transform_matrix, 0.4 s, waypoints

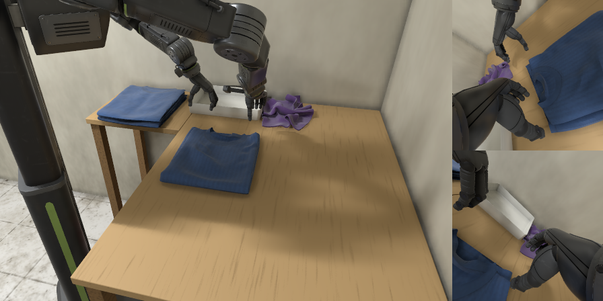R 561 -46 116, 9 9 -99, 67 73 13, 62, tips 13 2 105, 17 77 106, 4 77 105, -11 77 102, -23 78 90. L 423 77 120, -17 10 -98, -87 45 20, 63, tips 12 -2 105, 18 -77 105, 3 -77 105, -11 -77 102, -23 -76 91. Base. Camera -7 -906 612, 40 74 -54, 88 -47 0
right matrix: -0.739 0.668 0.087 0.561 0.674 0.733 0.092 -0.046 -0.002 0.127 -0.992 0.116; gripper: 0.062; thumb: 0.013 0.002 0.105; index: 0.017 0.077 0.106; middle: 0.004 0.077 0.105; ring: -0.011 0.077 0.102; little: -0.023 0.078 0.090
left matrix: -0.458 -0.872 -0.171 0.423 -0.889 0.447 0.099 0.077 -0.010 0.197 -0.980 0.120; gripper: 0.063; thumb: 0.012 -0.002 0.105; index: 0.018 -0.077 0.105; middle: 0.003 -0.077 0.105; ring: -0.011 -0.077 0.102; little: -0.023 -0.076 0.091
base: 0.000 0.000 0.000

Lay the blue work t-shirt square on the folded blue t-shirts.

right matrix: -0.741 0.670 0.047 0.551 0.672 0.739 0.054 -0.058 0.001 0.072 -0.997 0.103; little: -0.023 0.079 0.090
left matrix: 0.054 -0.989 -0.140 0.413 -0.998 -0.055 0.006 0.066 -0.014 0.140 -0.990 0.108; thumb: 0.012 -0.001 0.105; index: 0.018 -0.076 0.105; ring: -0.010 -0.077 0.102; little: -0.023 -0.078 0.090
